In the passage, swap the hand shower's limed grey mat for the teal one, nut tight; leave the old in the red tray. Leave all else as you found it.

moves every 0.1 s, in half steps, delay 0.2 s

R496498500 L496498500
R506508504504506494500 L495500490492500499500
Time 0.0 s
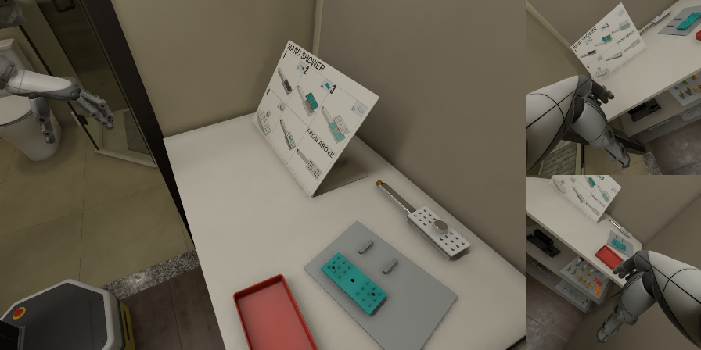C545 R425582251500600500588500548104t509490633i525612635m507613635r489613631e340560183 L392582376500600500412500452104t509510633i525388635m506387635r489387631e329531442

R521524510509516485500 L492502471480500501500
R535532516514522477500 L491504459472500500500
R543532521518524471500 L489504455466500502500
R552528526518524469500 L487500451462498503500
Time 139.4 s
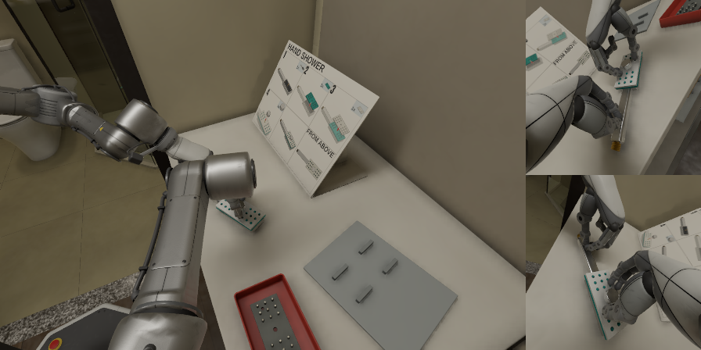C545 R479628356501600499476502597039t514523634i526578635m507579635r489544571e467565249 L452632378501600500400501503000t518454633i525443634m507443634r489455564e347589419

R496494503500396504500 Lt500493498i500502499m500502499r500499497
R496496503498396504500t500501500i500499500m500499500 Lt500496499i500501500m499500500
R497496501498406504500t501505500i500496500m500496500 Lt500498500i501500500m500499501
R497496501499424502500t501508500i500492500m500492500 Lt499500500i500499500m500498501
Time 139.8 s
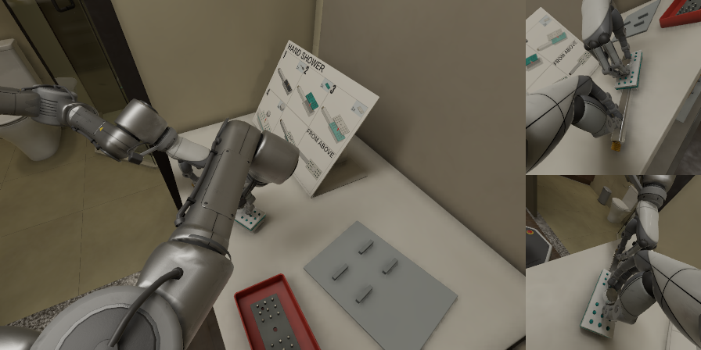C545 R479628357501600500416501554039t514523634i526578635m507578635r489544571e466562269 L452632378501600500400501503000t518454633i525444634m507444634r489454562e347589419

R496496500497456501500t502510500i500490500m500490500 Lt499501500r500500502
Rt500502500i499499500m500499500 Lt499502500r500501503
Rt500506498i499500499m500500499r500500498 Li500499501r500501504
Rt501511497i499499499m499499499r500500497 Lt499502501m500499501r500501503
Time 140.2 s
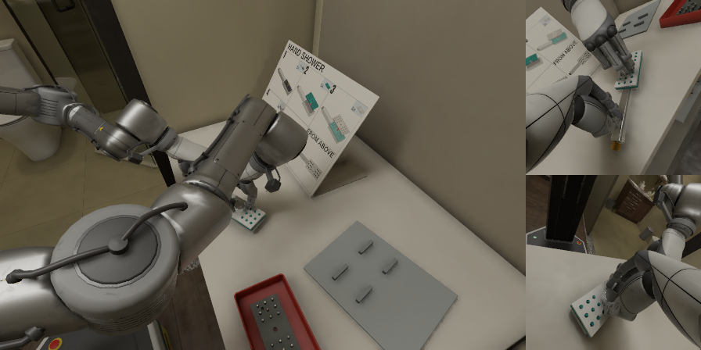C545 R479627357500600500402500520024t515529635i526569635m507569635r489544571e462560282 L452632378501600500400501504000t518454633i525443634m507443634r489455563e347589419

R498498499500500500500t501513496i499496499m499496498r500500497 Lt500499500i500500501m500500499
Rt501513497i500495499m500495499r500500497 Lt500498500i500499500r500500499
R496498500500504500500t501512497r500500497 Lt499500500m500499500
R496498500500520500500t501512497r500500497 Li500498500r500500499
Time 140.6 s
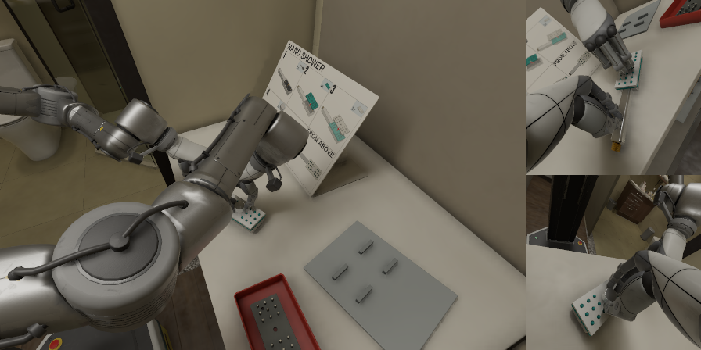C545 R479628357500600500402500520021t516532633i525569634m506568633r489544568e462560282 L452632378501600500400501504000t518454633i525444635m506443634r489455566e347589419

R496498498500540500500t501513496i499496499r500501497 Lr500500501
R496500498500566500500t501513496r500501497e520510421 Lt500498500i500501500m500501500r500500501
R498500499501588498500t501513496r500501497 Lt500495499i500502500m500503499r500499498
R496498498503598499500t501513497r500501497 Lt500494498i500503499
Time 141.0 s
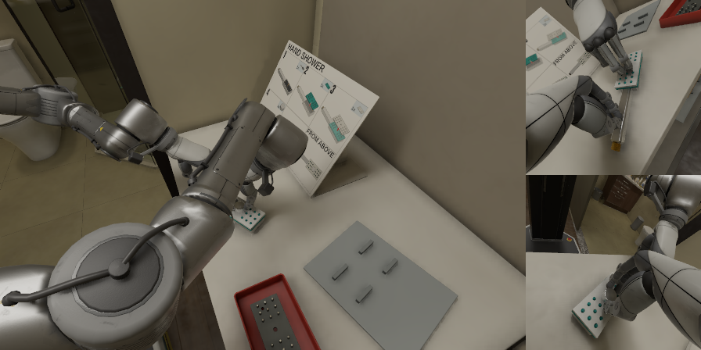C545 R479628357501600499412501548020t516532633i525569634m507568634r489545564e465561272 L452632378501600500400501504000t518454633i525443634m507442634r489455566e347589419

R496498498502600501500t501512497 Lt500496498i500502499r500499497
R498500499502596501500t501512497r500501498 Lt500498499i500501500m500499500r500499498
R496500500503594499500t501512497 Lt499500500i500500501r500500499
R493498501505594498500t501512497i499494499m499496499 Lt499501501i500499501r500501501
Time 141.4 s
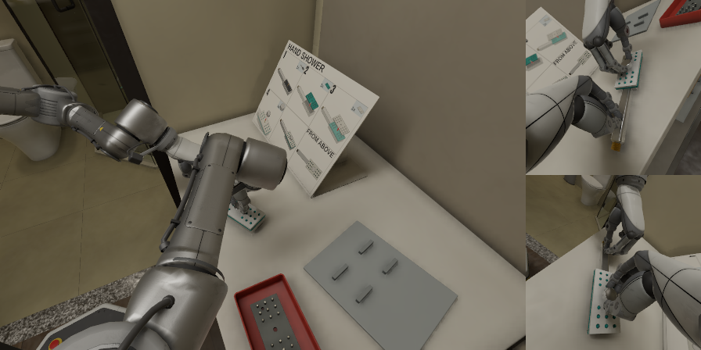C545 R479628356500600497467503594020t516533633i525569634m507568634r489546561e468563252 L452632378501600500400501503000t518454633i525443634m507444634r489454562e347589419

R495498502505596498500t501512497 Lr500501502
R495500502503598499500t501512497 Lr500501503
R496500503501600498500t501512497 Lt499502501m500499501r500501503
R496500504502598496500t501512496
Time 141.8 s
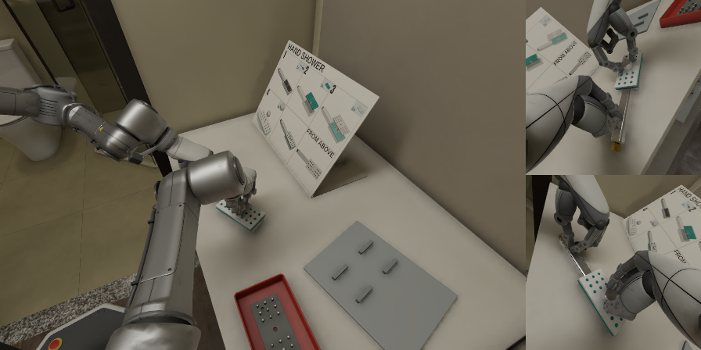C545 R479628356499600499546502589020t516533634i525569635m506568634r489546560e463574245 L452632378501600500400501503000t518454633i525444635m507443634r489455564e347589419

R496500503502598496500t501512496 Li500498501m500499501r500500502
R498498504499600497500t501513496 Lr500500502
R498498504499596497500t501512497 Lt499503500m500499500
R496498503499576497500t501512497e468524576 Lr500501502
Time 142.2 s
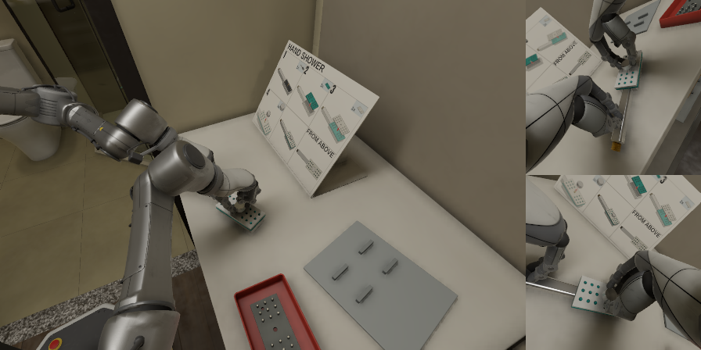C545 R479627356499600500590501543020t516533633i525569635m506568634r489546560e455588256 L452632378501600500400501503000t518454633i525443635m507442635r489456567e347589419

R497500501496552498500t501509498i500496499m500497499 Lt499503501
R499498502496530498500t500503499i500498499m500499499
Rt500499500i499500500m500501500 Lt500499500i500498500m500501500
R500500500500504500500i499501500 Lt500501500r500499499
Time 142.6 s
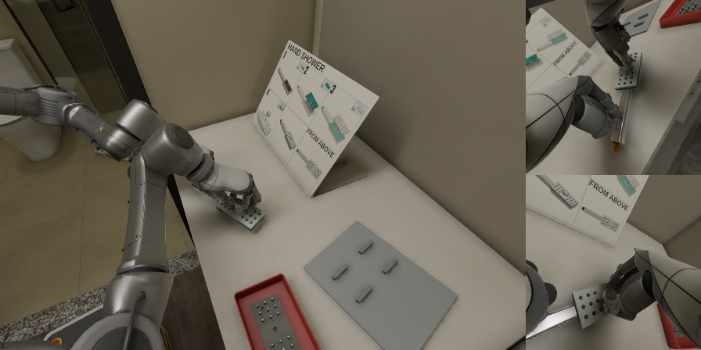C545 R479627357499600500600501502020t516533634i526569635m506569635r489546560e449592268 L452632378501600500400501504000t518455633i525444635m507441635r489457569e347589419

R498500499500498500500t500499500i500501500
R498498499500472500500t500499500i500501500m500501500 Lt499502501m500499500
R500498500500440500500t500497500i500503500m500503500 Lt500498500i500501500m500501500r500500499
R501500498500416500500t499493500i500507500m500508500r500499503e539468423 Lt500495499i500502500m500503499r500500497
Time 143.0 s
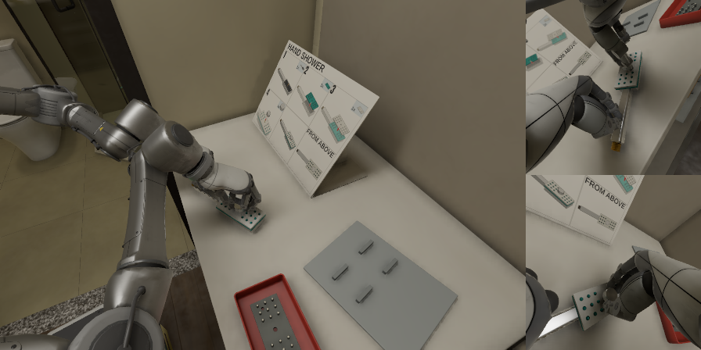C545 R479627357500600499600500510024t515531634i525571635m506571635r489546560e450592266 L452632378501600500400501504000t518454633i525443634m507442634r489456568e347589419

R499500497502402501500m501508500r500499506 Lt500495498
R499498497502394501500t499495500m501505500r500499506 Lt500497499m500501499r500500497
R501498498502394501500r500499506e541432438 Lt500499500i500500499m500499500r500499497
R501498498503394504500r500499505 Lt499500500i500499500r500499498
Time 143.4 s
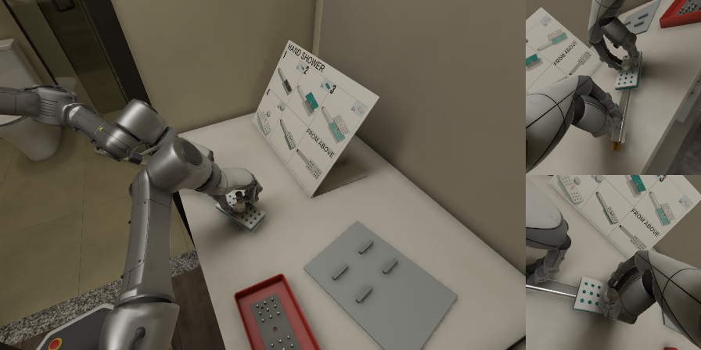C545 R478628357501600498562501578038t514524634i525578635m507579635r489545566e458583250 L452632378501600500400501503000t518454633i525443635m507444634r489456564e347589419

R501496498503396504500i501500500r500499504 Lt499501500m500498500r500500501
R503496499503402504500r500499503 Lt499502501i500499501m500499501
R504496497501408503500e525434535 Lt499501500i500500501r500501503
R503496499501408503500 Lt500497499i500501500m500502500r500500501
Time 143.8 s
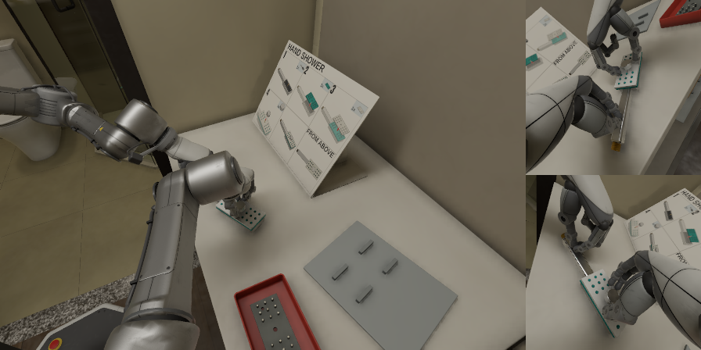C545 R479628357501600499499501600039t514523634i526578635m507579635r489544571e467565246 L452632378501600500400501503000t518454633i525443634m507442634r489455564e347589419

R499496502500406504500 Lt500498499r500499499
R498494504500402504500 Lt500499500i500499500m500500499
R496494503501398503500 Lt499500500m500499500r500500499
R495496502499400502500t500502500i500497500m500497500 Lt499501501i500499501r500501501
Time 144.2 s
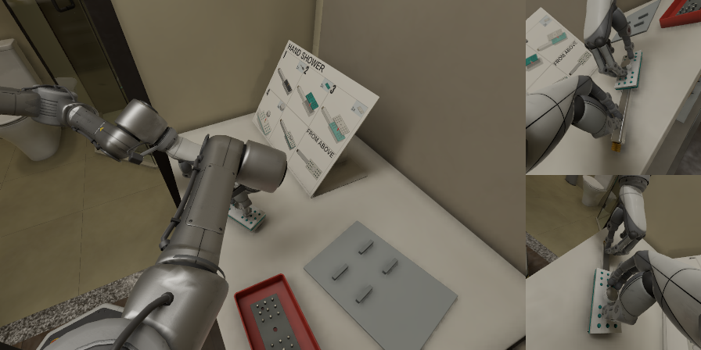C545 R479628356501600500427501569039t514523634i526578635m507579635r489543571e468560260 L452632378501600500400501503000t518454633i525443634m507443634r489455564e347589419

R496496500497414501500t501506500i500494500m500494500 Lt500499500
R496496500496440503500t501509500i500491500m500491500 Lt500498500i500501500m500501500r499500500
R496496500497472501500t500501500i500499500m500500501 Lt500499500i500499500r500499499
Rt500503500i499498500m500499500r500500499 Lt499500500m500499500
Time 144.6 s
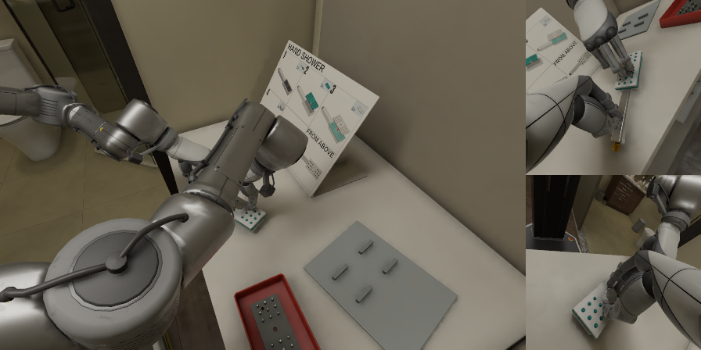C545 R479628357500600501402500521026t515529634i526571635m507571635r489543571e463559281 L452632378501600500400501504000t518454633i525443635m507443634r489455565e347589419

R499498497t500508498i499497499m500498499r500500497 Lt499501500r500500501
Rt501513497i499494499m500494498 Lt499502500i500499500r500501502
Rt501512497i499495499r500500497 Lt499503501
Rt501512497i500495499m500495499r500500497 Lt499500500m500501500r500501502
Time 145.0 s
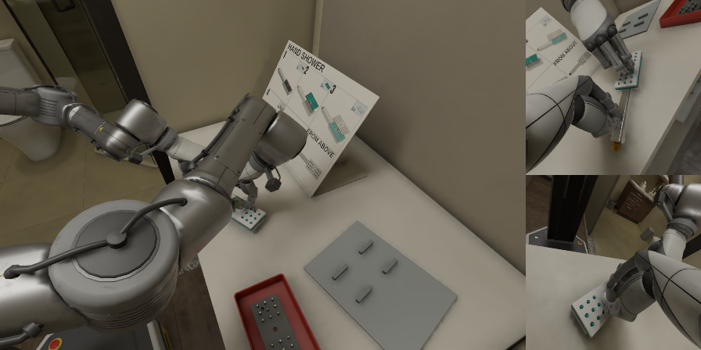C545 R479627357500600500402500520022t515531633i525569635m507570634r489543569e462558282 L452632378501600500400501504000t518454633i525443634m507442634r489455565e347589419

R496498500500510500500t501512497r500500497 Lt500496499i500502500m500503499r500500501
R496500500500528500500t501512497i500495499r500500497e510498471 Lt500491497i499504499m500505498r500499498
R498500499500554500500t501513497i499495499r500501497 Lt500491497
R499500497500580500500t501514497r500501497 Lt500493498i500503499m500502499r500499497
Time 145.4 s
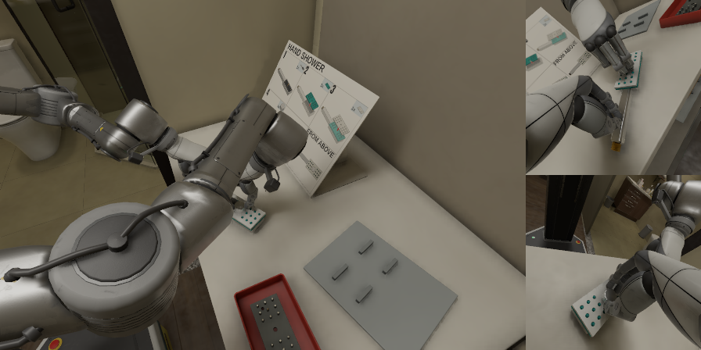C545 R479627357500600500405501530020t515531634i526568635m507567634r489543565e464558279 L452632378501600500400501504000t518454633i525443634m507444634r489456566e347589419

R497500496502594501500t501513497r500501497 Lt500497499i500501500m500499500r500499497
R497500496503600499500t501513497i499494498 Lt500499500
R496500498503598499500t501512497r500501498 Lt499500500i500499500m500498501r500500499
R496500500503592499500t501512497m500496499 Lt499501501r500501501
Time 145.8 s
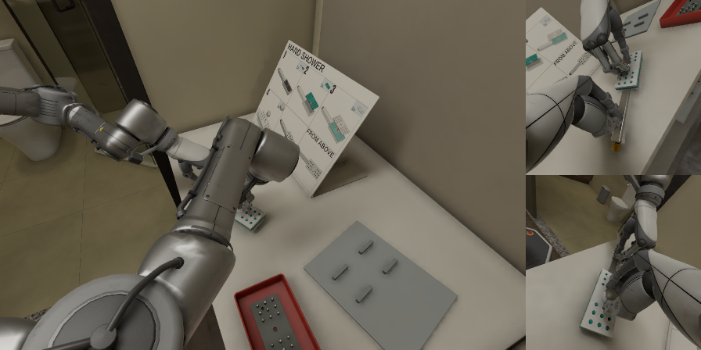C545 R479628357501600498443502582020t516532634i526569635m507568634r489545562e468559258 L452632378501600500400501503000t518453633i525443634m507443634r489454562e347589419

R496500500504590500500t501512496r500502499e488544444 Lt499503501r500501503
R496500500504592500500t501512497 Li500499501m500499501r500501504
R496500500503594499500t501512496 Lt499504501
R495500502503596499500t501512496 Lr500501503
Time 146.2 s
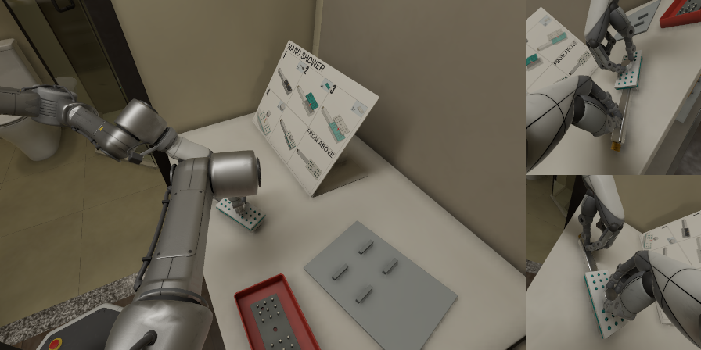C545 R479627356500600498508502600020t516533634i526568635m507568635r489546560e466566245 L452632378501600500400501503000t518453633i525443634m507442634r489455565e347589419

R495500502501598498500t501512496
R496500503501598498500t501512497 Li501498501
R496500503499600497500t501511497 Lm500498500r500500501
R496500503499600497500t501512497e463548582 Lr500500501
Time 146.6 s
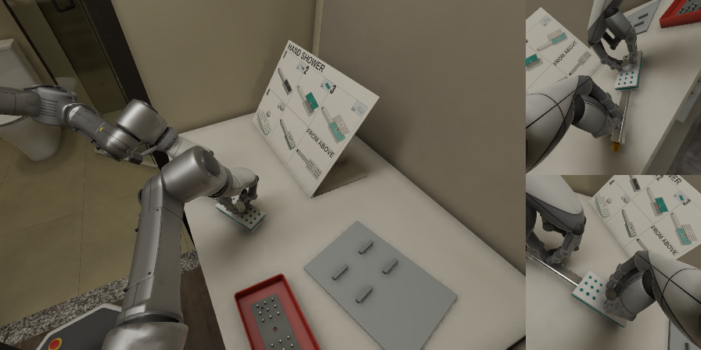C545 R479627356499600500578501562020t516532633i526569635m507568635r489547560e459582250 L452632378501600500400501503000t518454633i525443635m507443635r489456568e347589419

R496500503499590497500t501512497e469526583 Lt499503501
R496500503497568496500t501512497 Lr500500501
R496500503497546496500t500507498i499496499m500497499 Lt499502500m500501500
R497500501498524499500t500501500i500499500m500499500 Lt499501500r500500499
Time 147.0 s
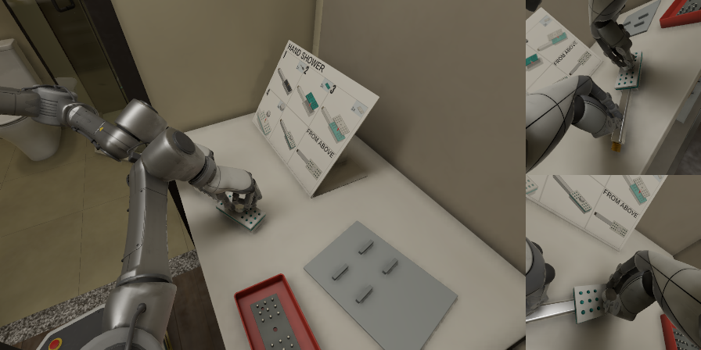C545 R479627356499600500599501512020t516532634i526568635m507568635r489547560e452589265 L452632378501600500400501503000t518454633i525444635m507441635r489456569e347589419

Rt500499500i500501500m500501500 Lt499500500i500499500
R499500502500504500500t500499500 Lt500498500m500502500r500500497
R499500502500492500500t500499500i500501500m500501500 Lt500496499i500501500m500502499r500500497
R498500499500462500500t500499500i500501500m500501500e522484466 Lt500496499m500502499r500500497
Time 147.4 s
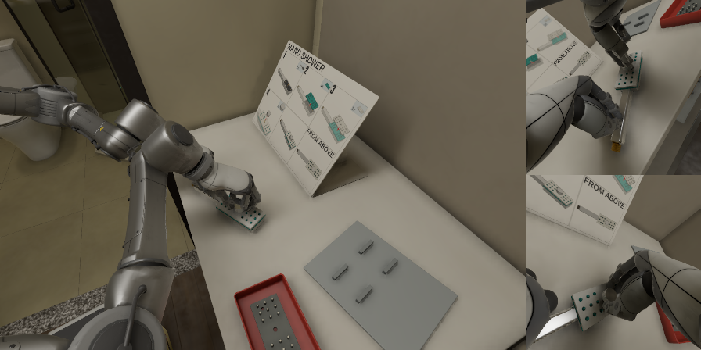C545 R479627357500600500600500500023t515531634i526570635m507570635r489547560e451590268 L452632378501600500400501503000t518454633i525443634m507442635r489456567e347589419

R499500497500432500500t499496500i500504500m500503500 Lt500498500i500501500r500499497
R499498497500410500500t499493500i500507500m500508499r500498504 Lt500499500i500499500m500499500
R499498497502398501500i500507500m500508500r500497507e540452417 Lt499501500
R501498498501394503500m500505500r500497507 Lr500500501
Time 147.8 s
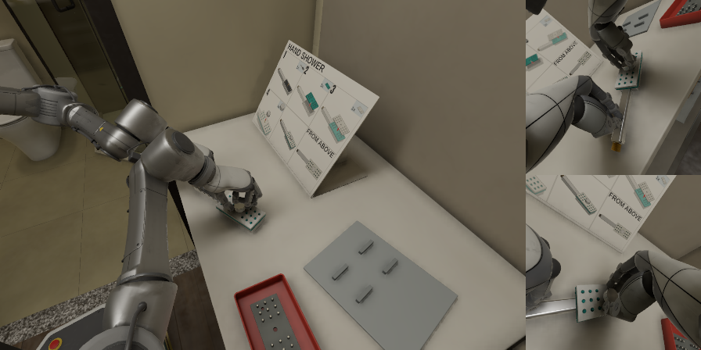C545 R479628357500600499590500544031t515527634i526574635m507574635r489546561e456585257 L452632378501600500400501503000t518454633i525443635m507443634r489455564e347589419

R502498496501394503500t500498500r500499506 Lt499502501m500499501r500500502
R501496498503394504500r500500504 Lt499500500m500501500
R501496498503398504500r500500503 Lt500495499i499502500m500502499
R503496499503406504500 Lt500497499r500499498
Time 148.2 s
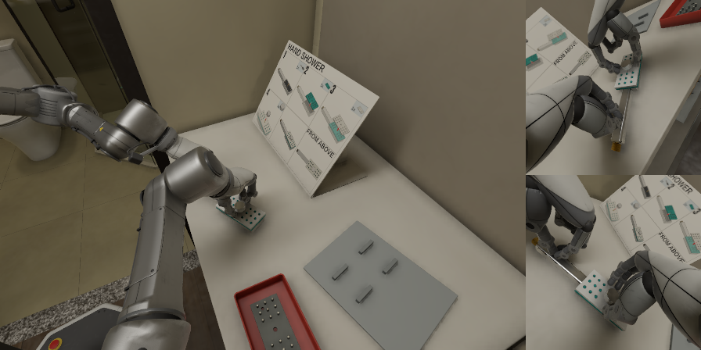C545 R478628357501600498530502595039t514523634i526578635m507579635r489543569e464571246 L452632378501600500400501503000t518454633i525443634m507442635r489455565e347589419

R504496500503410504500 Lt500498500i500501500m500501500r500499497
R503496499501410503500 Lt499500500m500500501
R499494502501406503500 Lt499501500i500499500m500499500r500501500
R496494503501402503500 Lt499502500m500499500r500501502
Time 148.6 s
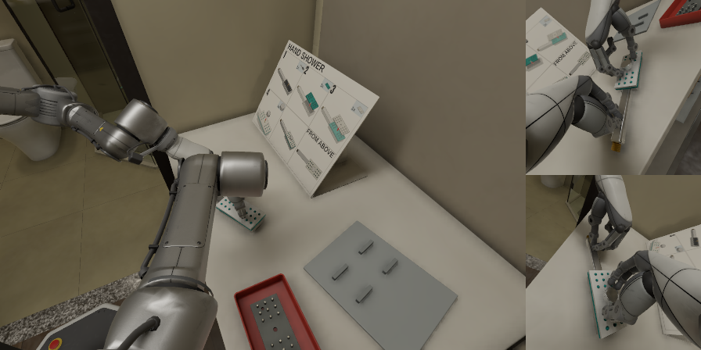C545 R479628356501600499454502589040t514523634i526578635m507579635r489543571e469558252 L452632378501600500400501503000t518454633i525443635m507443635r489454562e347589419

R496494503498398504500 Li500498501r500501503
R496496500498404504500t501503500i500497500m500497500 Li500499501r500501503
R495496502499416502500t501507500i500493500m500493500 Lt500497500i500501500m500501500
R496498500497446501500t502510500i500490500m500490500 Lt500494499i500502500m500503499r500499498
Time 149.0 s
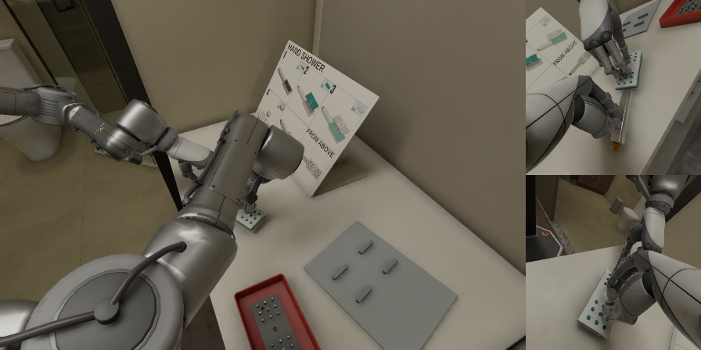C545 R479628357500600501410500543039t514523634i526578635m507578635r489543571e465558273 L452632378501600500400501504000t518455633i525444634m507442634r489456565e347589419

R496496500497478501500t500501500i499500500m499500500 Lt500495499i500501500m500502499r500499497
Rt500504499i499499499m500499499r500500499 Lt500498500i500500499m499500500
Rt500509498i499498499m500498499r500500497 Lt499500500i500499500m500499500r500499498
R499500497t501513497i499494499m500494498 Lt499501500r500499500
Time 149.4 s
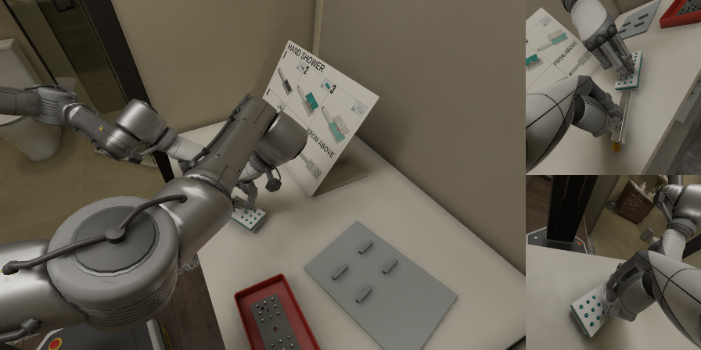C545 R479627357500600500402500520027t515529634i525572635m507573634r489543570e463557282 L452632378501600500400501503000t518453633i525443634m506443634r489455563e347589419

Rt501512497m500496499r500500497 Lt499502500m500499500r500500501
Rt501512497i500496499m500496499r500500497 Lt499503501i500499501r500501503
R496498500500506500500t501512497r500500497 Lm500499501r500501503
R496498500500524500500t501512497i500495499r500500497e510498480 Lt499501500i500499500
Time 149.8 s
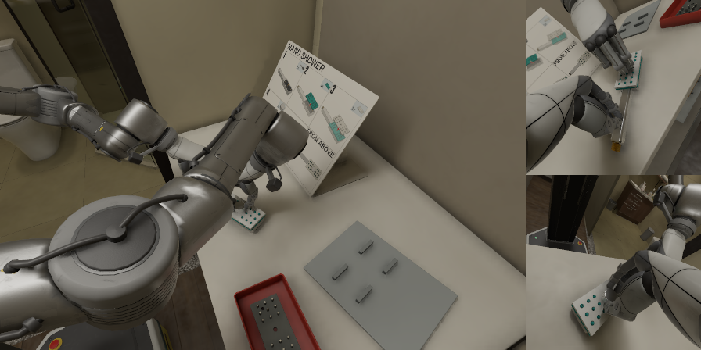C545 R479627357500600500402500520021t516532633i525569634m507568633r489543567e462557283 L452632378501600500400501504000t518454633i525443634m507442634r489455564e347589419

R496500498500546500500t501513497r500501497
R496500498500572500500t501513497r500501497 Lt499502501r500501501
R497500496500592500500t501513497 Lt499501501
R497500496501598498500t501513497r500501498e519500395 Lt500497499i500501500m500502499
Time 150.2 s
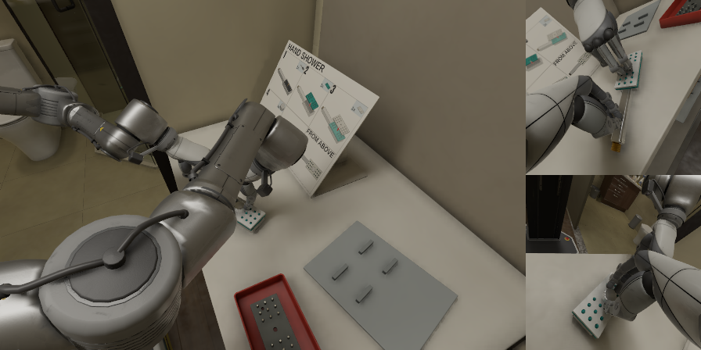C545 R479628357500600498419501559020t516532634i526568635m507568633r489544562e466558271 L452632378501600500400501504000t518454633i525443634m507442635r489456566e347589419

R498500499503598499500t501512497i499495499m500497500 Lt500496499r500499498
R496500498504594500500t501512497r500501499 Lt500499500i500501500r500499497
R496500500504590500500t501511497m500496499r500502499e498518438 Lt499500500m500499500
R495500502503588499500t501511496i499494498 Lt499501500i500500501
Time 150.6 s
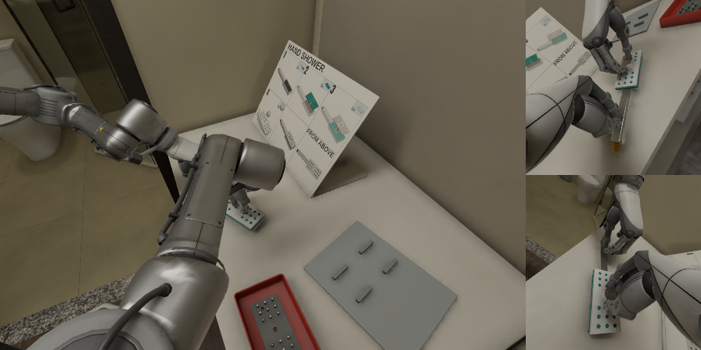C545 R479627356500600498477502597020t516533634i526569635m507568635r489545561e469556251 L452632378501600500400501503000t518453633i525442635m507443634r489455564e347589419

R495500502503590499500t501511497 Lt499502501m500499501r500500501
R495502502503594499500t501512497 Lt499502501i500499501r500500502
R495500502504596497500t501512497 Lr500501503
R495500502502598496500t501512497 Lt499502500i501498500m500499500
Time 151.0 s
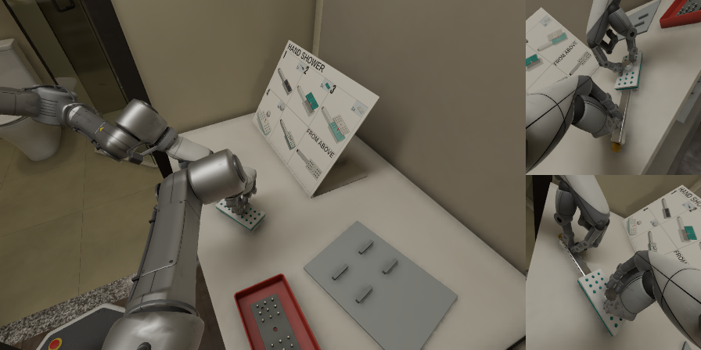C545 R479627356499600498536502593020t516532634i526569635m507568634r489547560e466568245 L452632378501600500400501503000t518454633i525444635m507442635r489455565e347589419

R496500503501598498500t501512497 Lr500501502
R496500503501600498500t501512497 Lt499503501
R496500503499596497500 Lt499502501r500500501
R496500503497578496500e469528579 Lt500498500i499500500m500502500
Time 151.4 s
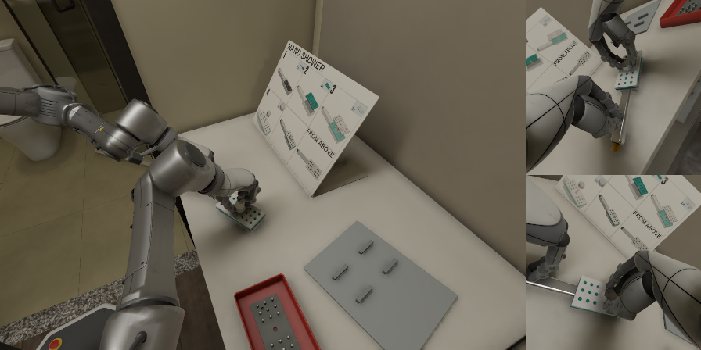C545 R479627356499600500589501545020t516532634i526569634m507568634r489547560e458583255 L452632378501600500400501503000t518454633i525443634m507441635r489456568e347589419

R496500503496556498500t501509497i499496499m500497499 Lt500497499i499501500m500503499r500499498
R499500502498532499500t500503499i500498499m500499499 Lt500498499i500501500m500502499r500500497
R499500502t500499500i500501500m500499500 Lt499500500r500500497
R499498502500504500500m500501500 Lt499501500i500499500m500499500r500499498
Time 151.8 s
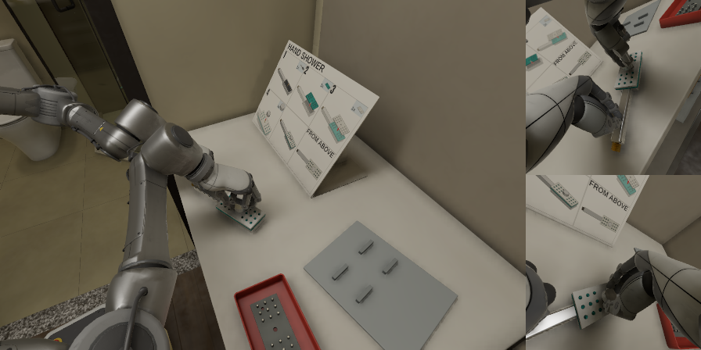C545 R479627356500600500600500502021t515532634i526569634m507569634r489547560e453588267 L452632378501600500400501504000t518454633i525443634m507443634r489456566e347589419

R498498499500500500500t500499500i500501500 Lr500499500
R498500499500476500500i500501500m500501500 Lt499502501m500499501r500500501
R498500499500444500500t500498500i500503500m500502500 Lt500499500i500501500m500501500
R501500498500418500500t499494500i500507501m500507500r500499503e537464427 Lt500494499i500503500m500503499r500500499
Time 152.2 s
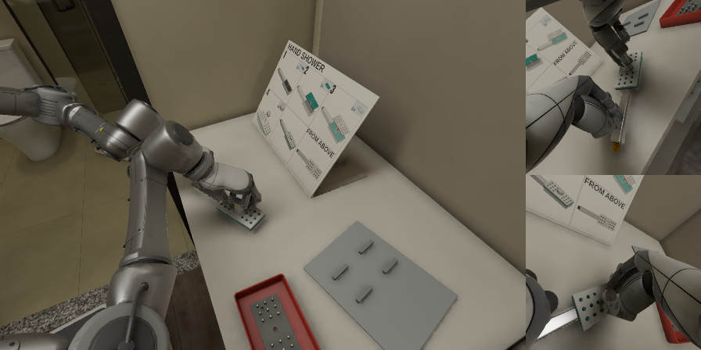C545 R479627357500600500600500508024t515530634i526570634m507570635r489547560e454587266 L452632378501600500400501504000t518454633i525442634m507442634r489455565e347589419

R501500498500402500500t499493500i500507501m500509500r500499505 Lt500494498i499503499r500499497
R499498497502396501500m500507500r500499506 Lt500496498i500502499m500501499
R499498497503394504500m500502500r500499506 Lt500498499i500501500r500499498
R501496498503394504500r500498505e537418458 Lt499500500i500501500m500499500
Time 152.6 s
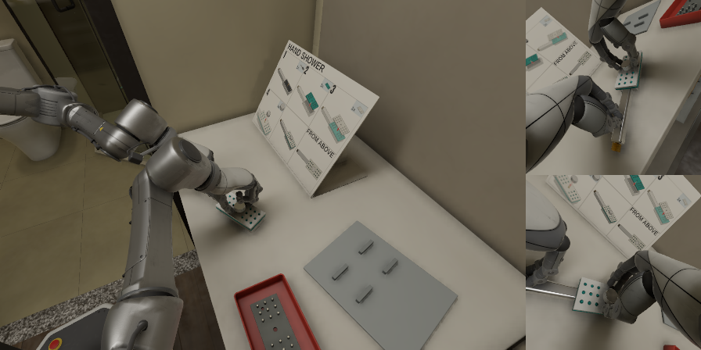C545 R479628357501600498571501570038t514524634i526578635m507579635r489546565e461578250 L452632378501600500400501503000t518453633i525443634m507444634r489455563e347589419

R501496498503394504500r500498504 Lr500500501
R503496499503402504500m500500501
R503496499503412504500 Lt499500500i500499500
R503496499501416503500r500500501 Lt499501501m500499501r500501501
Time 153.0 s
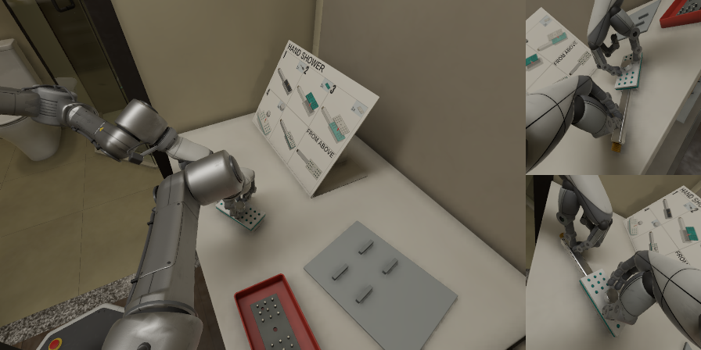C545 R479628357501600498502502600039t514523634i526578635m507579635r489544570e468560247 L452632378501600500400501503000t518454633i525443634m507443634r489454563e347589419

R500496500501412503500 Lr500501502
R497494501501408503500 Lt500499500i500501500m500501500
R496496503499402502500 Lt499501500i500501500m500501500
R496496503499400502500t500501501i500497500m500497500 Lt499502500i500500501m499500500
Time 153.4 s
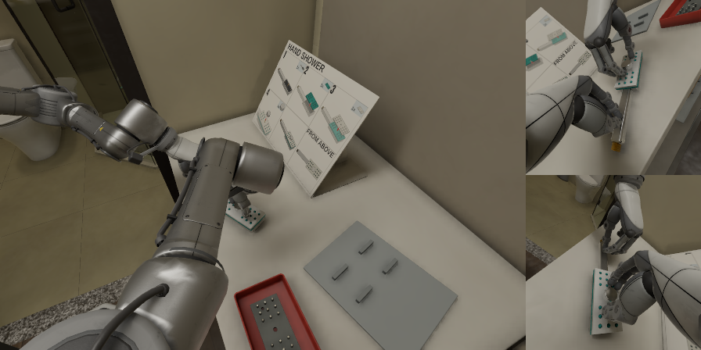C545 R479628356501600500433501574039t514523634i526578636m507579636r489544571e469556258 L452632378501600500400501503000t518453633i525442634m507443634r489455565e347589419

R495498502498408504500t501505501i500494500m500494500 Lm500499500
R496496500496426503500t501508500i500491500m500491500 Lt499502501r500500501
R496496500497458501500t501506500i500494500m500494500 Lt499502501i500498500r500500502
Rt501505500i500494500m500494500
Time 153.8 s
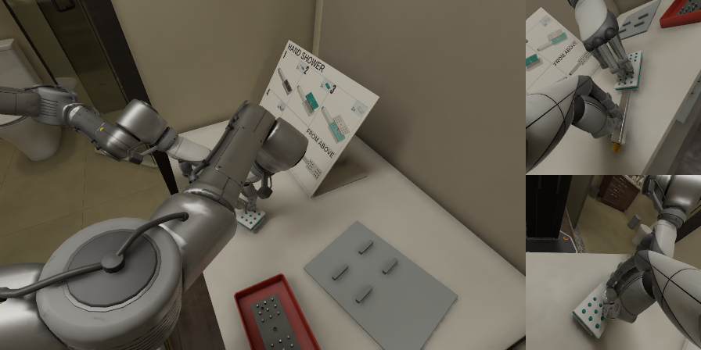C545 R479627357500600501403499522026t515529634i526571636m507571636r489544571e464557280 L452632378501600500400501504000t518454633i525444635m507442634r489455566e347589419

Rt500501499i500499499m500499499 Lr500501502
Rt500506498i499498499m500498499r500500499
R499500497498504499500t501511497i499496499m500497498r500500497 Lt499500500i500501500m500501500r500501500
R498500499500520500500t501514497i499494499m500495498 Lt500499500r500499498
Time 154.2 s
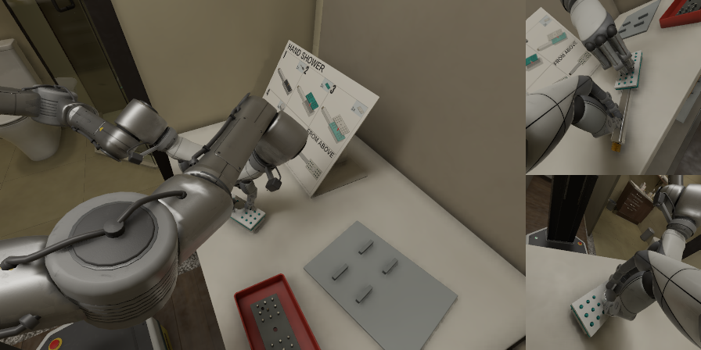C545 R479627357500600500402500520022t515530634i525568635m507568635r489544571e463556283 L452632378501600500400501504000t518453633i525442634m507442634r489456568e347589419

R498498499500542500500t501513496r500500497e516500454 Lr500500497
R499500497501568498500t501514497i499493498m500495499r500500497 Lr500499497
R499500497501588498500t501514497r500500497 Lt499500500
R499498497502596501500t501514497r500500497e521496396 Lt499501500i500500501
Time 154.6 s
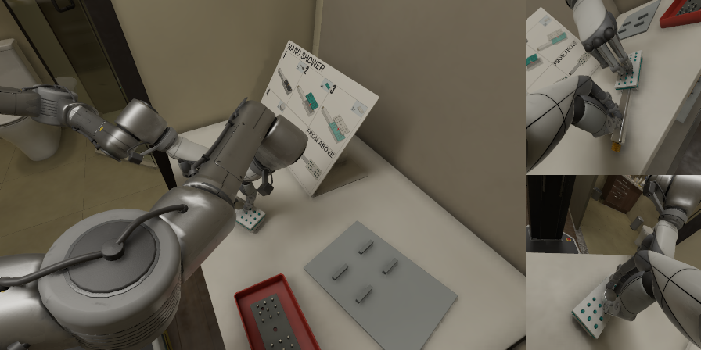C545 R479628357501600499413501549020t515531634i526567635m507567634r489544567e466556272 L452632378501600500400501504000t518453633i525443634m507442635r489456565e347589419

R499500497502598501500t501514496m499495498r500501497 Lt499502500i500499500m500499500r500500501
R499500497503594499500t501514496r500501497 Lt499502501r500500502
R498500499503588499500t501513496m499494497r500501497e501508440 Lt499502501
R496500498503584499500t501513497 Lt499500500i500500501m500501500r500500502
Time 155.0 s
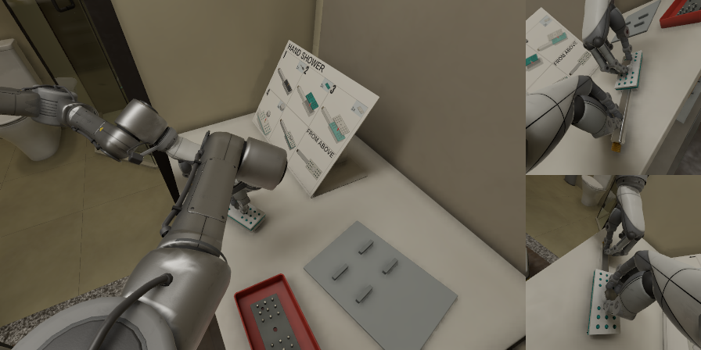C545 R479627356500600498474502596019t516532634i526568635m506568635r489545563e470554253 L452632378501600500400501503000t518454633i525442634m507442634r489455566e347589419

R497500501503584499500t501513497r500501498 Lt500496499i500503500m499503499r500500499
R497500501504588497500t501513497 Lt500495499r500499497
R497502501502594496500t500513496r499502499 Lt500497499i500501499m500501499
R500502500502598496500t500513496 Lt500499500m500499500r500499497
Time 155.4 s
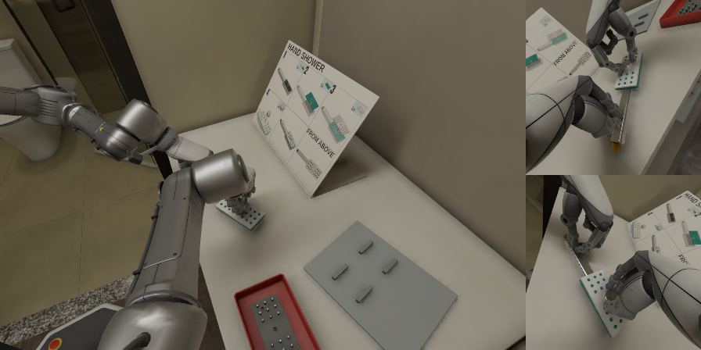C545 R478627357499600499537501593019t516532634i526566635m506568635r489546561e467564245 L452632378501600500400501503000t518453633i525443635m506444634r489455564e347589419

R503502499501600498500t500513496m500492497 Lt499501500i500499500r500500499
R501502498499600497500t500512496 Lm500499501r500501501
R500502500497598496500t500513496 Lt499503501r500501502
R501502498497586496500t500512496e468534580 Lt499501500r500501502
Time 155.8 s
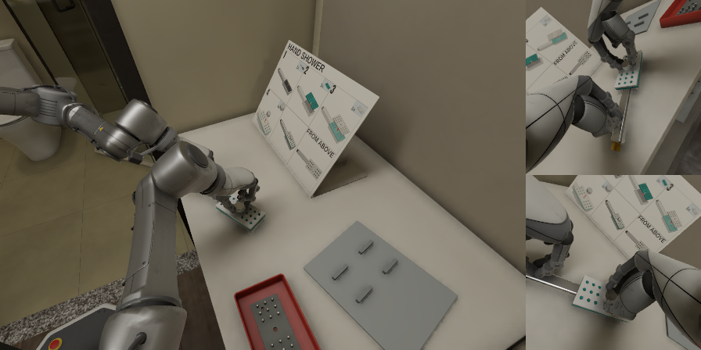C545 R479627357499600501586501551019t516532634i526566635m506569635r488547560e460579254 L452632378501600500400501503000t518453633i525442634m506442634r489455563e347589419

R499502497496566498500t500513497
R499500497496542498500t500506499i499497500m500496499
R499502497496520498500t500500501i500501500m500499500 Lt499500500i500501500
R499502497498508499500t500499500m500501500 Lt500497499i500502500m500501499r500499499
